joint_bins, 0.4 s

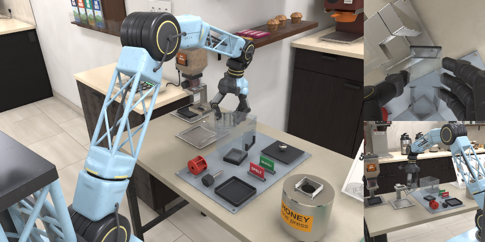R joints -5 30 -4 83 11 70 41, 771 70 105, -5 14 -99, 73 -67 -14, 50, tips 0 -36 175, 30 37 178, 0 37 178, -30 34 178. Torso joints 254. Base. Camera -205 -549 697, 66 59 -47, 64 -77 -6

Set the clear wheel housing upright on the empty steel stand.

135 123 133 103 133 148 113 60 128 128 128 128 128 128 128 128 128 128 128 128 128 128 128 128
